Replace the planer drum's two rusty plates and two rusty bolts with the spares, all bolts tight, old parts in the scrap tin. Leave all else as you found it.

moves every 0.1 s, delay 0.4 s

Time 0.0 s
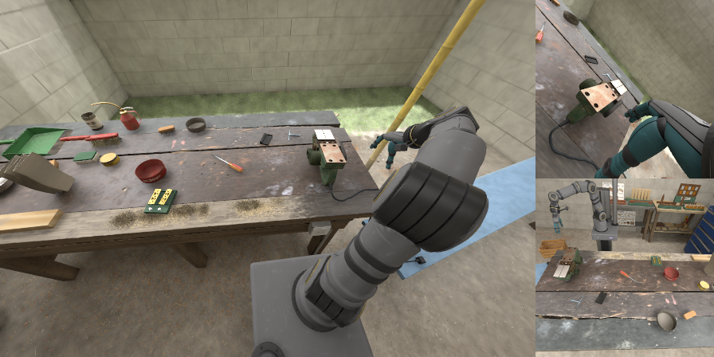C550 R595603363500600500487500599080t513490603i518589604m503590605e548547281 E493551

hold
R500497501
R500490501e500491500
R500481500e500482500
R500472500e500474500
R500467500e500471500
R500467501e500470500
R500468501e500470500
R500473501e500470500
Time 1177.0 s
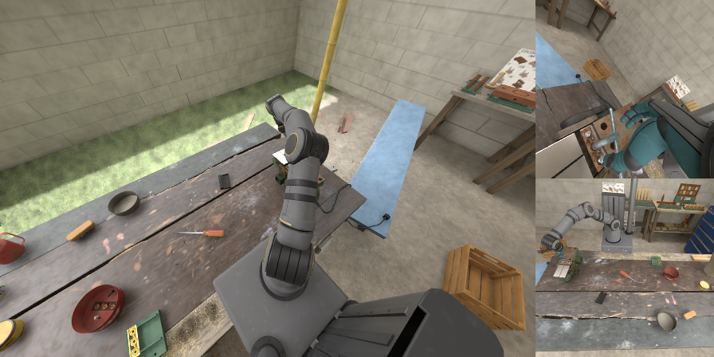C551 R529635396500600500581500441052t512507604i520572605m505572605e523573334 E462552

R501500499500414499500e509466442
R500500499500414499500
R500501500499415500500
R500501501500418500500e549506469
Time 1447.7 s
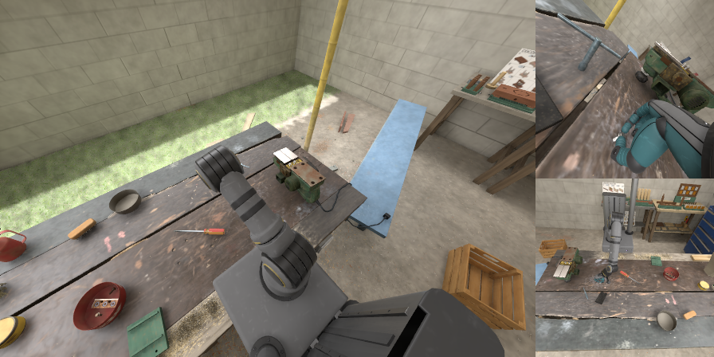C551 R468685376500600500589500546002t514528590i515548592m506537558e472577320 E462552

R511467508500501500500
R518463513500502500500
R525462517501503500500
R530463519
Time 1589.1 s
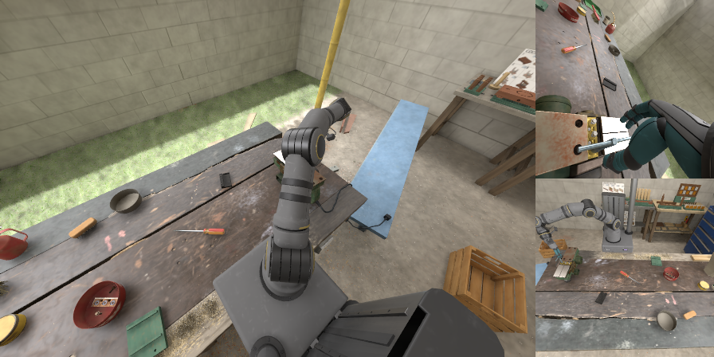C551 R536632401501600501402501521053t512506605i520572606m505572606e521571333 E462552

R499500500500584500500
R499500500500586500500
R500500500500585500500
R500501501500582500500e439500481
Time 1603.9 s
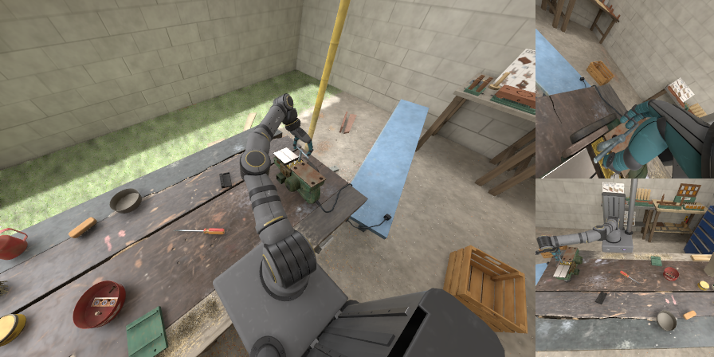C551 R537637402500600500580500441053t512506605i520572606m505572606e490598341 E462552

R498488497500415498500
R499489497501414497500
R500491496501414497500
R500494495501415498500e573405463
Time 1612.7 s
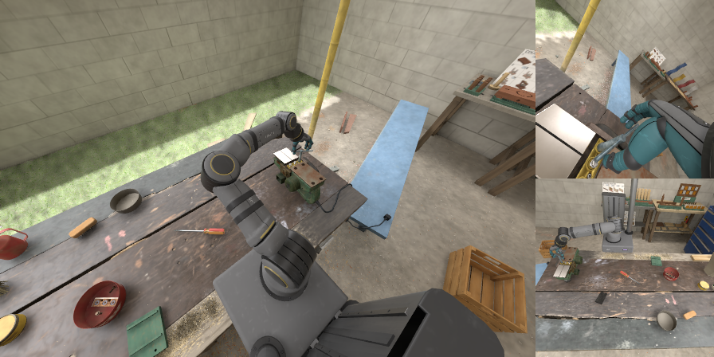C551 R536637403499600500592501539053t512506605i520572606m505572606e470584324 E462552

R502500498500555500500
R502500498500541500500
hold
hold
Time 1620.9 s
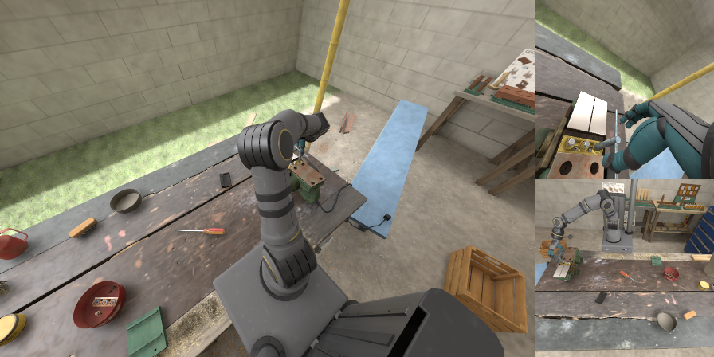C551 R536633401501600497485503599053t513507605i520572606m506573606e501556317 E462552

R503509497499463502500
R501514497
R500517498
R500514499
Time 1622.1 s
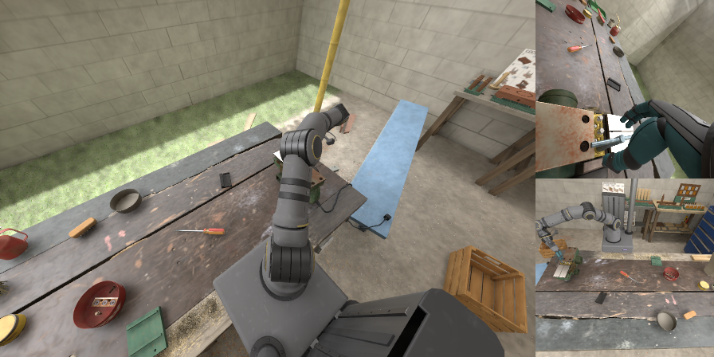C551 R536637401500600500402500519053t513507605i520572606m506573606e520574335 E462552

R499500500500556500500
R499499500500557500500
R499500500500557500500
R499499501501557500500t501500500e470480472
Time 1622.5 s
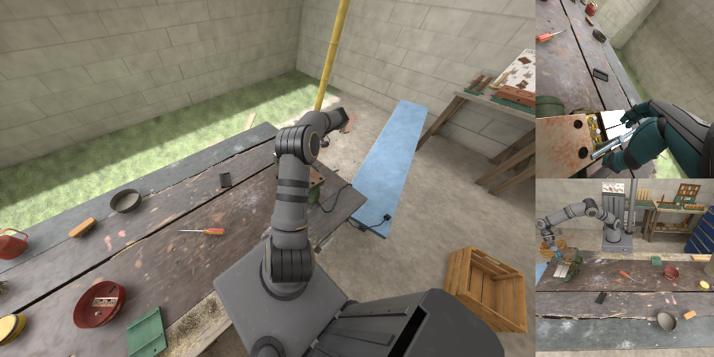C551 R536637401500600500413500549053t513507605i520572606m506573606e517569332 E462552

R499500501501557500500m499499499
R499500502501558500500
R499500502500558500500m499498499
R499500502500558500500t503500500e440520498
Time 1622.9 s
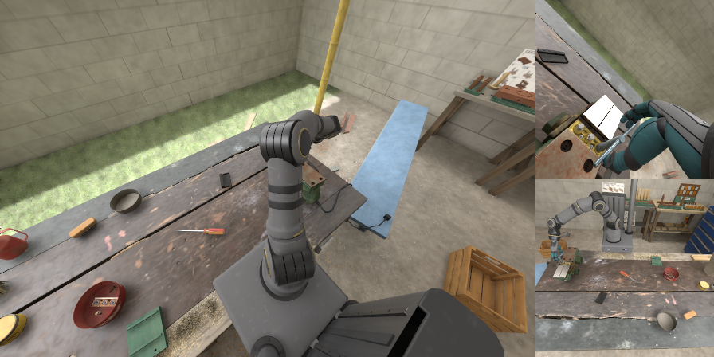C551 R536637401500600499455501589053t512507604i520572606m506573606e509560323 E462552

R499499503501557499500t504500500
R499497504501555498500t505500500m499498500
R499496504502546498500t506500501
R498496503502536498500t507500501
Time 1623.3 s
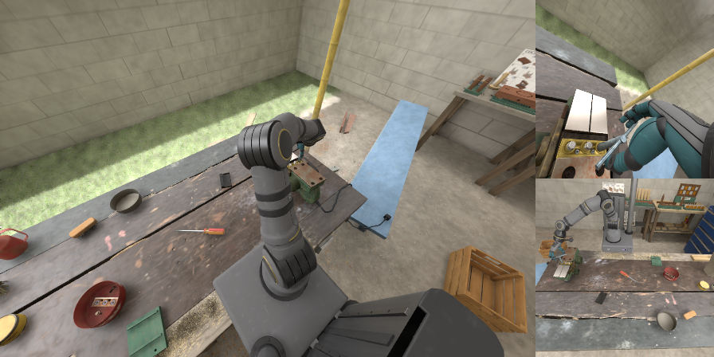C551 R536638401499600499513501599053t510507604i520572606m506573605e499557317 E462552

R499497502501527498500
R500498501500523499500t506501500
R500498501500521499500t504506500i500498500m499497500
R501498501500521499500t504511500i500496500m499495500
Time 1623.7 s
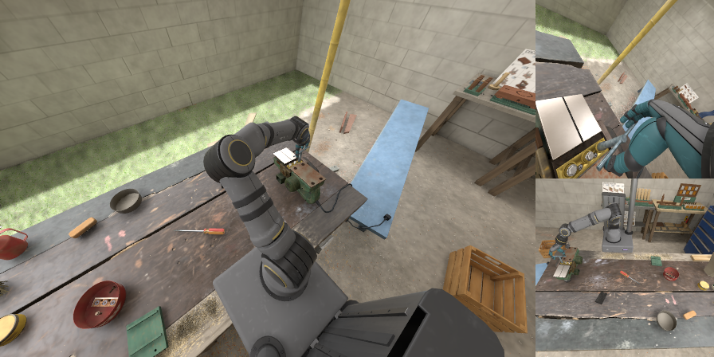C551 R536638402499600499562501578054t509505604i520572606m506572605e480568319 E462552

R500500500500496500500t504512500i500495500
Rt505512500i500495500m499494499
hold
hold
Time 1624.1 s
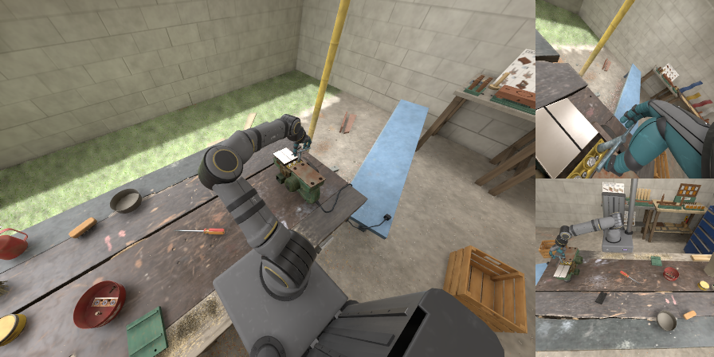C551 R536638402499600500579501562053t508506604i520571606m507572605e472578321 E462552

hold
R499499499500478500500t503508499i500495499m499490499
R500500498499457500500t503509499
R500500497500438500500t503509499i500495499m499491499e578433482
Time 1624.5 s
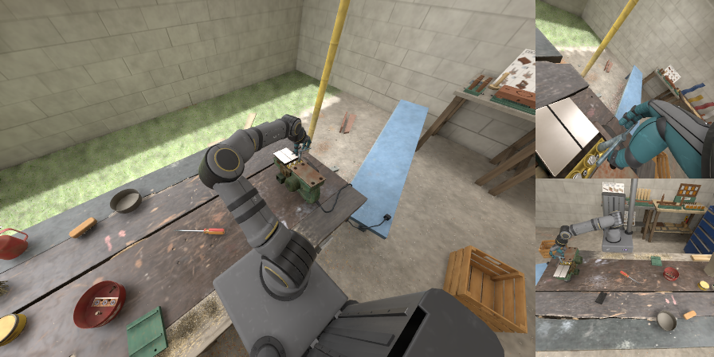C551 R536638402499600500575501566041t510514604i520566606m507570605e473576321 E462552

R500498498501430499500t502508499i500495500m499493499
R499495499502426499500t501506499i500495500m499495500
R499493500503427499500t501505499i499495500m500495500
R499493501503445500500t500496501i500498500m500499501
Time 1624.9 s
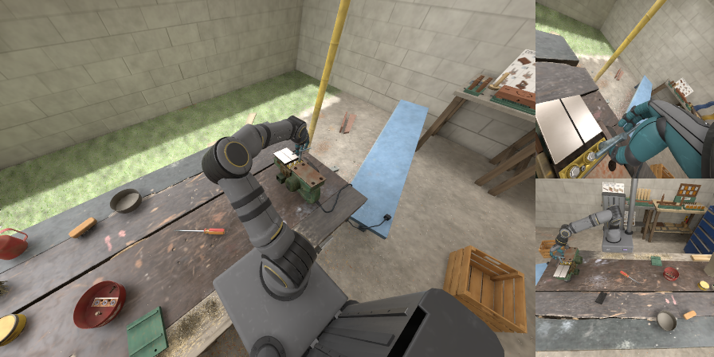C551 R536638402499600498557502582029t512521604i520562605m506562605e478570319 E462552

R500495501t500497501
Rt499494502i501502501
Rt500499500i500501500m500499500
Rt500498500m500500501
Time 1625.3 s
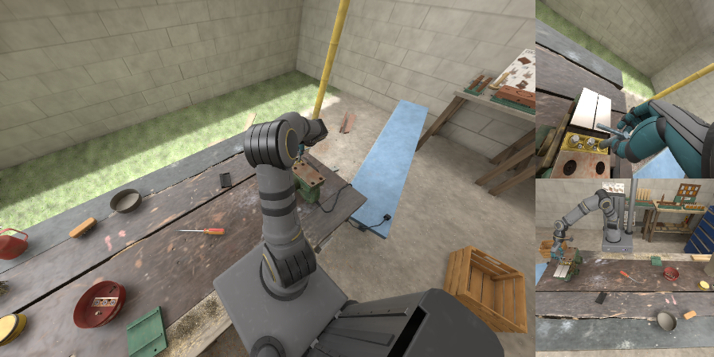C551 R536638401501600498487502599016t513528603i520556605m505556604e502556317 E462552

Rt500499500i500499500
hold
hold
Rm500500499
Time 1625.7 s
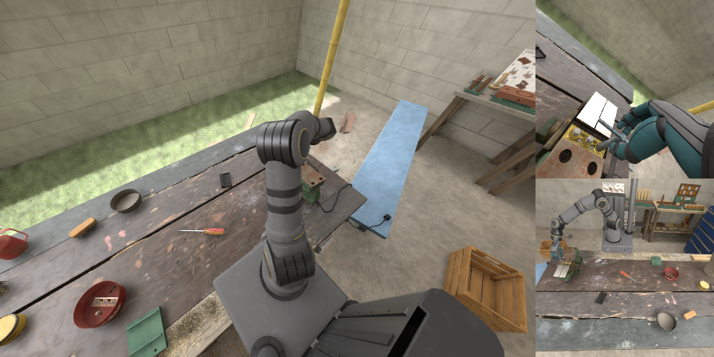C551 R536637401501600500467500595021t513523604i520557605m505556605e507557319 E462552

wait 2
R501510501499497499500
R502521501499495498500
R503529501499495498500
R503530501
R501522500
R500514500
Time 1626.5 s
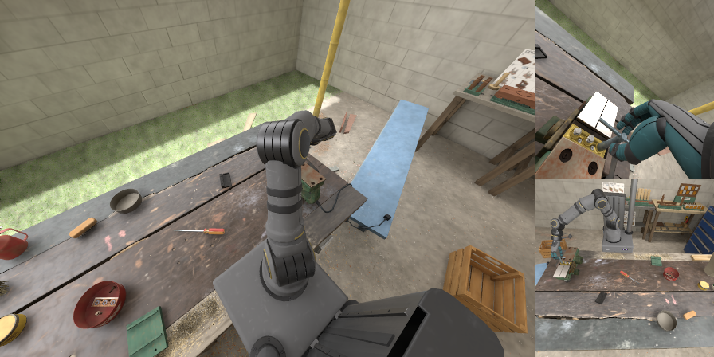C551 R536639401501600499466501594022t513522604i520556605m505557605e508557319 E462552

R500506500
Rt500502500i500497500m500498500
Rt500504500i500495500m500496500
Ri500495500
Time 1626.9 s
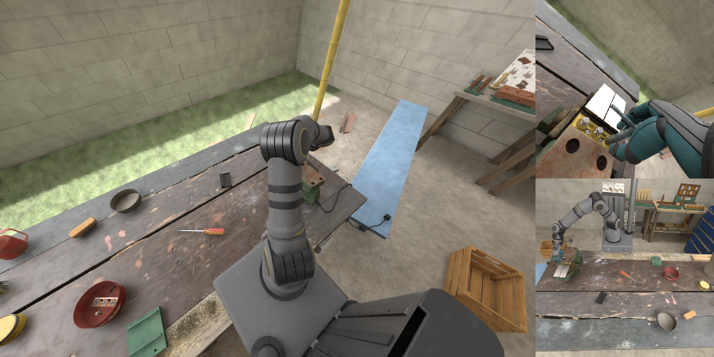C551 R537647401502600499463502593022t513522604i520556605m505557605e509560323 E462552

Rt500504500i500495500m500496500
Rt500503500i500495500m500496500
Rt500503500i500495500m500496500
Rt500503500i500494500m500496500
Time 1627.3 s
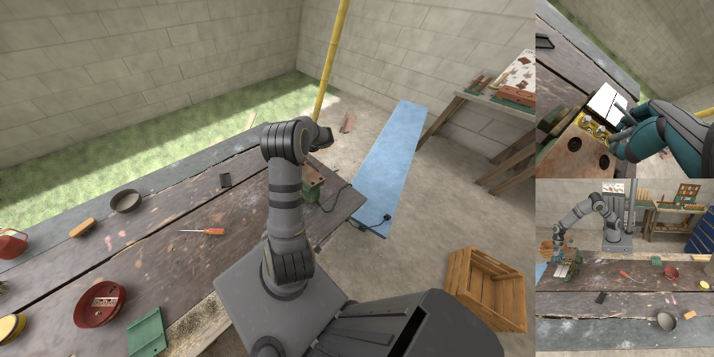C551 R537648401502600499463502593017t513524604i520553605m505554605e509561324 E462552

Rt500504500i500494499m500496500
Rt500504500i500499499m500496500
Rt500499500m500495500
Rt500503499i499497499m500499499
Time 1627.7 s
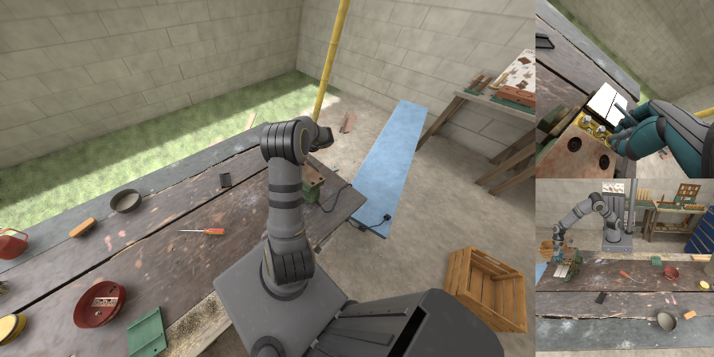C551 R537648401502600499463502593009t513528604i520548606m505550605e509561324 E462552

Rt500507498i499494499m500497498
Rm500498498
Rt501508498
Rm500496498
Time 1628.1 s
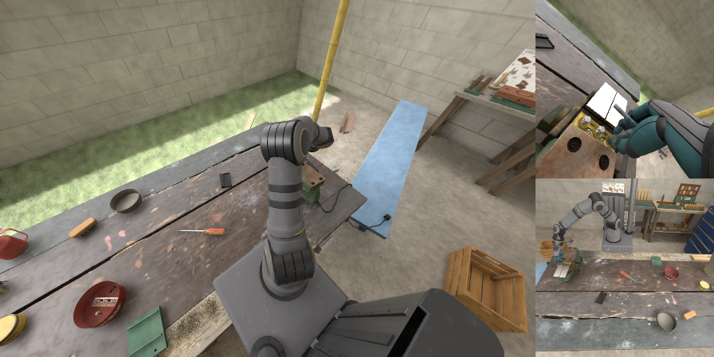C551 R537648401502600499463502593006t513528605i521547605m505547606e509561324 E462552

hold
hold
R499492499499503500500t501508498
R498486499498508500500
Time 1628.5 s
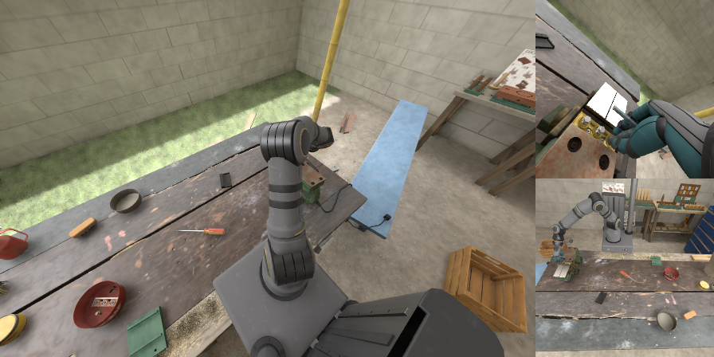C551 R537648401502600499463502593003t513530604i521544605m505548605e509561324 E462552

R498484499496520501500t501509497i498495498m499495498
R499487499494531502500
R499491499492541502500t501510497
R499493500491546502500i498494498e462507499
R499494500490549502500e455515504
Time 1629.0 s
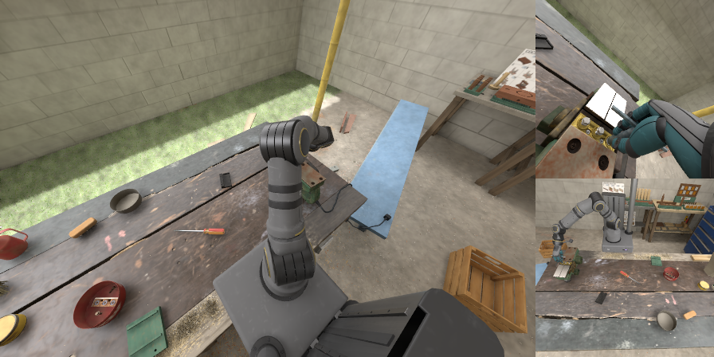C551 R537646401502600498465503594003t513530604i521544605m506547605e508560323 E462552

R499494500490550502500m500495497e452523508
R499493500490551502500e454530511
R500493499491551502500e459534513
R500494499491550502500
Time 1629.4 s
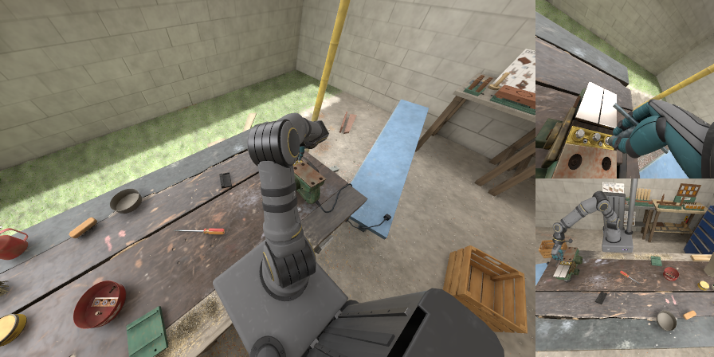C551 R536643400498599490500510600002t513531604i520544605m505547605e502559321 E462552

R500495498491547502500
R499496498492540501500
R500497498494531501500
R500498499496520500500
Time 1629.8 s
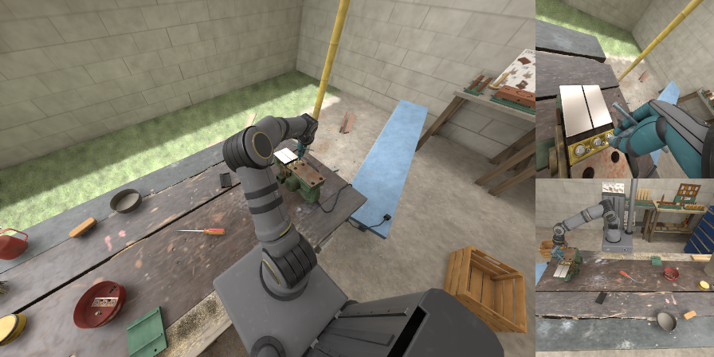C551 R536642400488598483549521585002t512531604i520544605m505547605e488567323 E462552

hold
hold
hold
hold
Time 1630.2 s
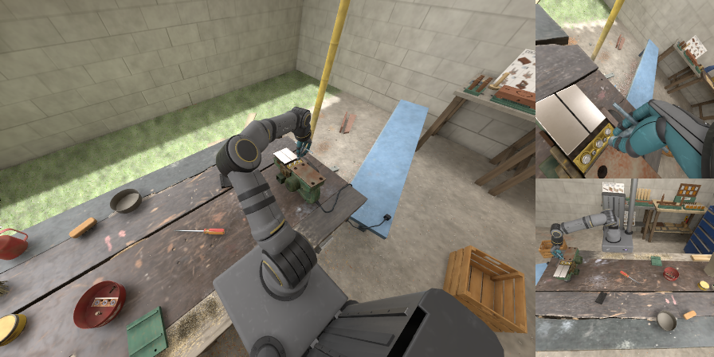C551 R536640399478596482579528554002t512531604i520544605m505547605e482576328 E462552

hold
hold
hold
hold
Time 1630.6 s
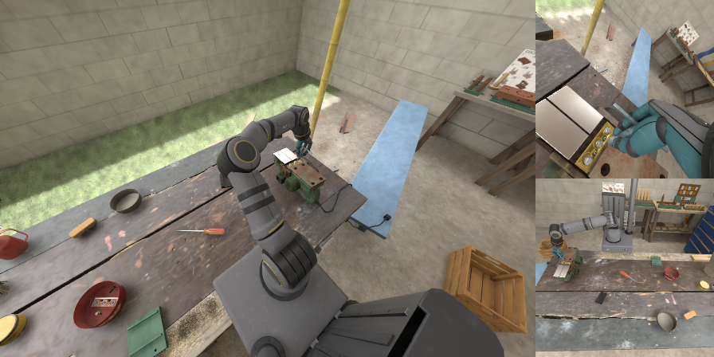C551 R536640399477596482584529546002t512531604i520544605m505547605e482577329 E462552

R498501501500503500500
R497503501500506501500
R496505501500509501500
R496507501500510501500
R496508501501509500500
R497510501
R498509501
R499508500
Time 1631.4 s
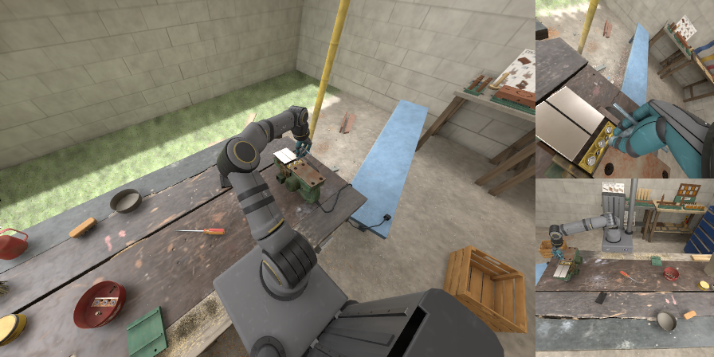C551 R535641399475595484587530541002t512531604i520544605m505547605e482578329 E462552

R498505500
R497502499
R496501498
R496500497500500499500
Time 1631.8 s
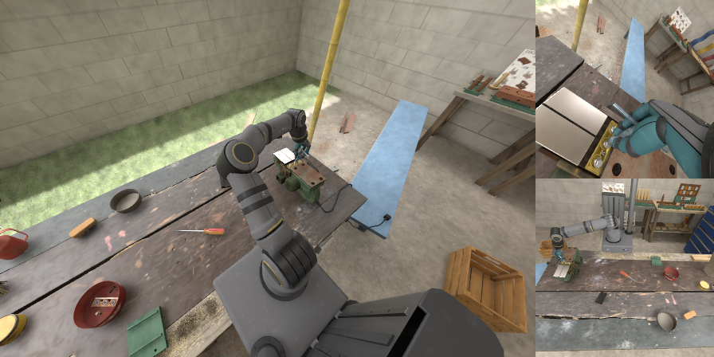C551 R534644400474596486589529535002t512531604i520544605m505547605e481580330 E462552

R494500496504500494500
R493500496508500487500e471509483
R492499496511501482500
R492500495513501479500
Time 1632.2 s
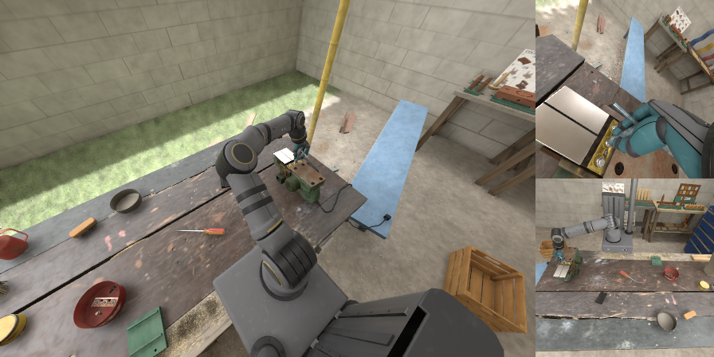C551 R533645399474596486589529535002t512531604i520544605m505547605e480580329 E462552

R493500496513500479500
R494500496512500482500
R497500498
R499500500503500495500
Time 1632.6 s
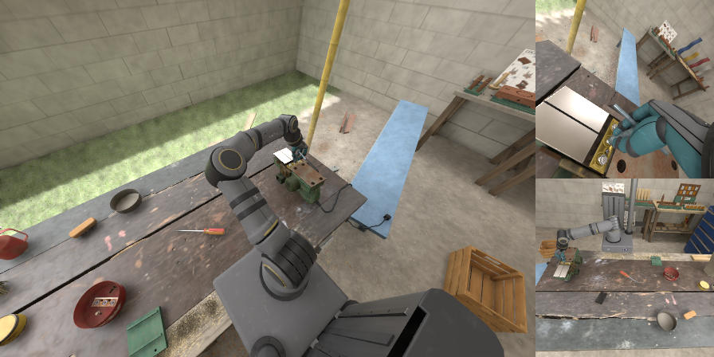C551 R532645398486599494592515536002t512531604i520544605m505548605e474582326 E462552

R501500501
R501500501499500501500
hold
hold
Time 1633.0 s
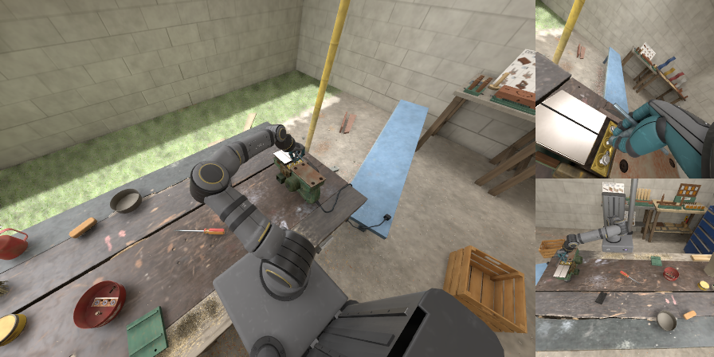C551 R531645398503600505593495537002t512531604i520544605m505547605e464588318 E462552

hold
hold
hold
hold
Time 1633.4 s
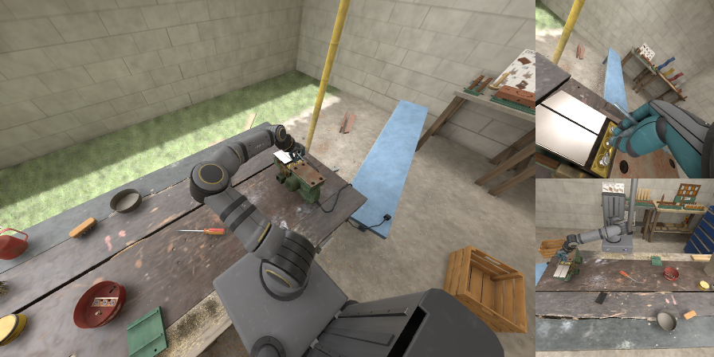C551 R531645398503600505593496537002t512531604i520543605m505547605e464588318 E462552

R501500500
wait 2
Rt501505498i499498499m500497499
R500501500t499500500i500499500m500500501
Rt500499500i500501500m500501500
Rt500498500i500501500m500502500
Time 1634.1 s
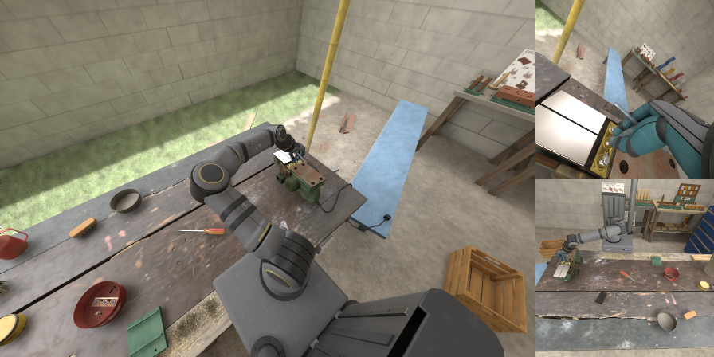C551 R531645398503600505593496537002t512531604i520544605m505547605e464588318 E462552

R500501501t500498500i500502500m500503500
Rt500497500i500503500m500503500
Rt500492500i501513500m500510500
Rt501492500i500514499m500511500
Ri499511499m500507500
hold
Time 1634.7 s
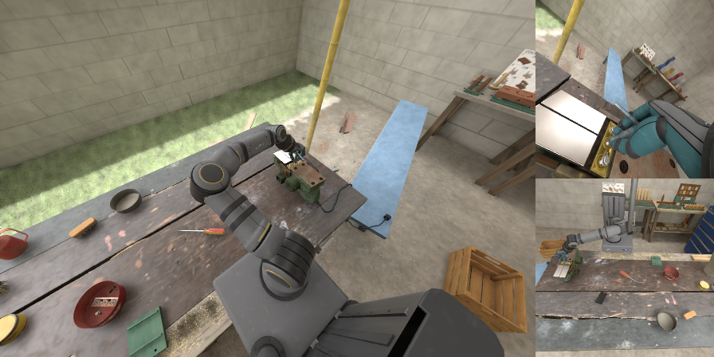C551 R531645398503600505593496537006t512529604i520546606m505549605e464588318 E462552

Ri500501500
Rt500499500
R500494500499500500500t500494500i500504500m501505500
R500484501t500489500i500510500m501510500
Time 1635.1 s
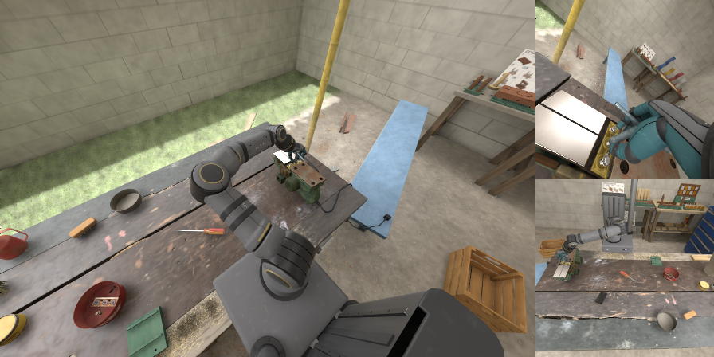C551 R531646398503600505593496537024t513521604i520558605m505559605e464588319 E462552

R500473501498500501500t500487500i500512500m500512500
R500465502497500502500m500509500
R500463502496500502500
R500465502497500502500
R500472502
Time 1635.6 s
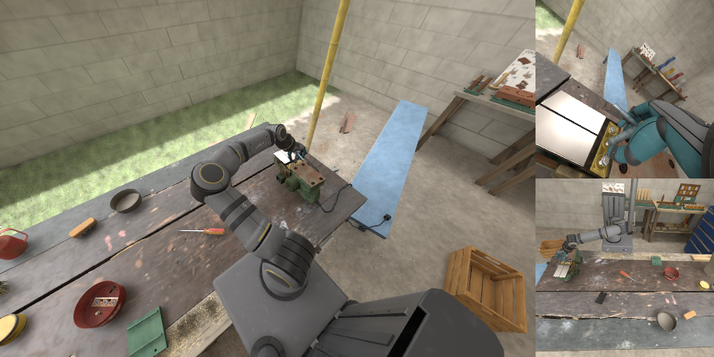C551 R531644398503600504593496537034t513516604i520563605m505563605e464587318 E462552

R500482501499500501500
hold
hold
hold
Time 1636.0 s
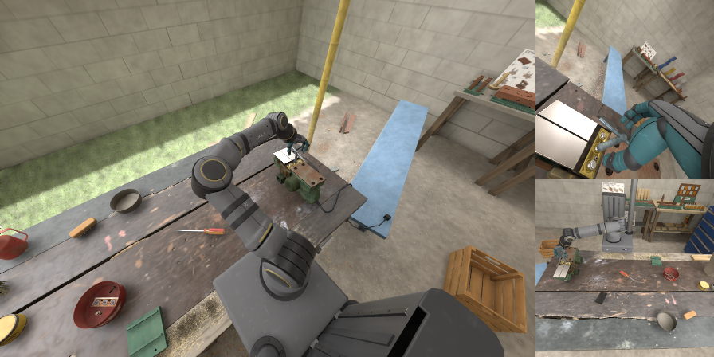C551 R531634398501600501593499537052t513507604i520571605m505572605e466583319 E462552

hold
hold
hold
hold
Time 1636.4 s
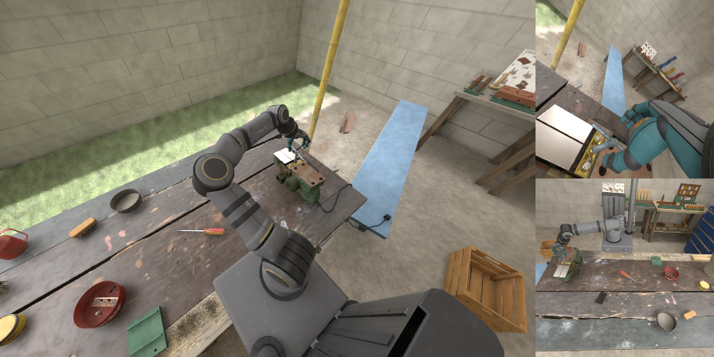C551 R531630398500600500593500537052t513507604i520571605m505572605e467581318 E462552

R500500500499477500500e505479488
R501499499499454500500
R501500498499434500500
R501501496500425501500
R500502496500422500500e601426472
R499498498501420500500e599449483
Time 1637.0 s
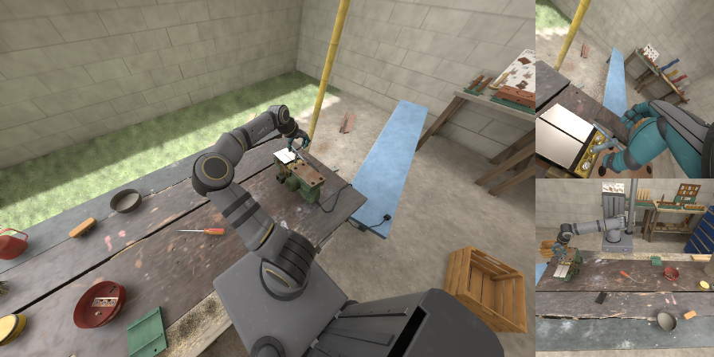C551 R531630398500600500589500545052t513507604i520571605m505572605e468580318 E462552

R499494499503420500500
R499491500504419500500
R500492500504419502500
R501495500503419502500
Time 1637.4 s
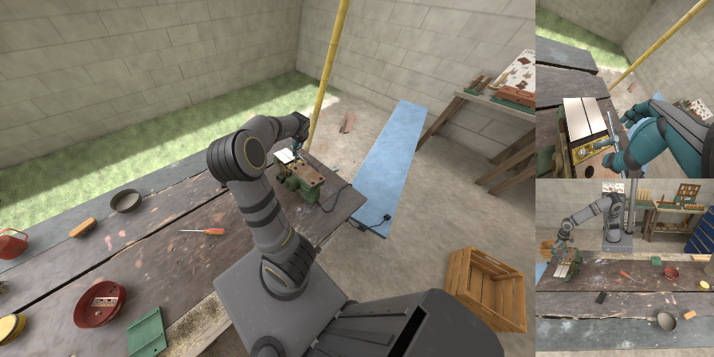C551 R531631397499600496534504594052t513507604i520571605m505572605e486557310 E462552

R502498499501419503500e530536551
R503500499500423503500
R502505498499442503500
R502510498499465502500
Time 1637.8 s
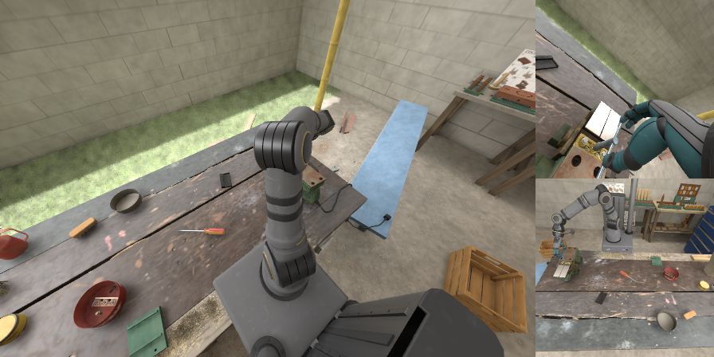C551 R530630397502600498453503588052t513507604i520571605m505572605e507552312 E462552

R501516498
R500518498
R500515499
hold
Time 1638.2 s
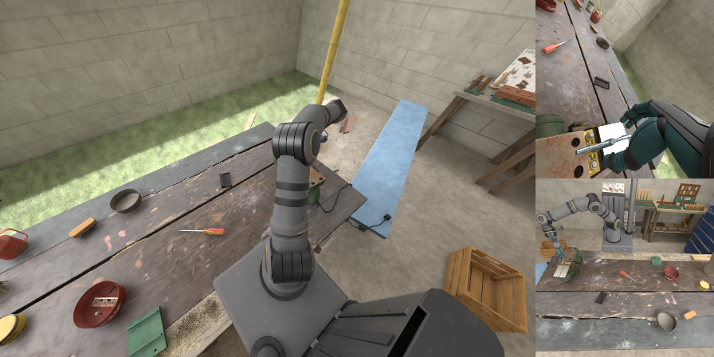C551 R531629397501600500406501534052t513507604i520571605m505572605e515562326 E462552

hold
hold
hold
hold
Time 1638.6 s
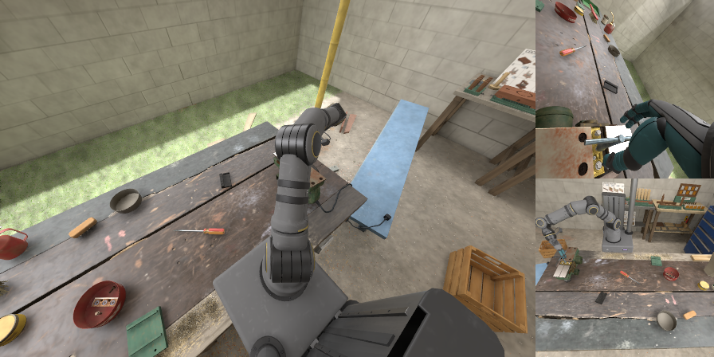C551 R531634396500600500403500526052t513507604i520571605m505572605e517566329 E462552

hold
hold
R499499500
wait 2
R499499501500516500500
R498499501500532500500
R498499501501546500500
R498499500501553500500e478471468
R499499501500555500500
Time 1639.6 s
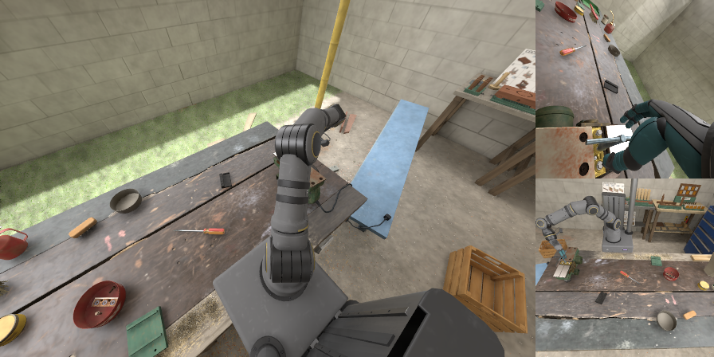C551 R531635396500600500403500526052t513507604i520571605m505572605e517566330 E462552

R499500501500556500500
R499500501500556500500
R499500501500556500500
R499499501500556500500
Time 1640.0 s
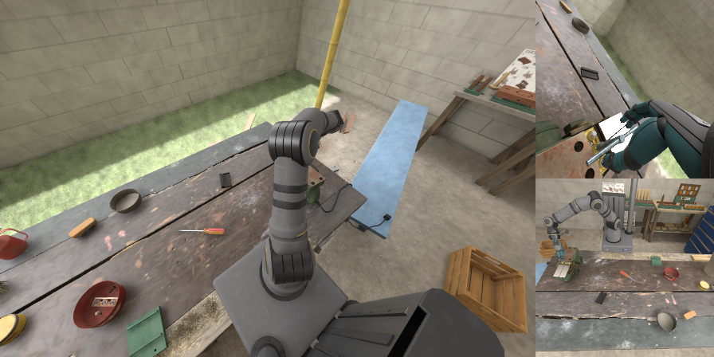C551 R531635397500600500424500565052t513507604i520571605m505572605e513560323 E462552

R500500502500556499500e466497483
R500500502501556499500
R500500503501556499500e431524502
R500498504502556498500
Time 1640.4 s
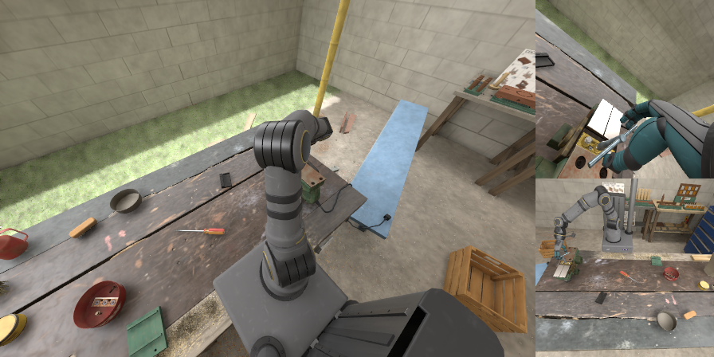C551 R530635397500600499473501596052t513507604i520571605m505572605e507553314 E462552

R500496504502556498500
R499494504501556498500
R499495504501556498500
R500497503500556498500
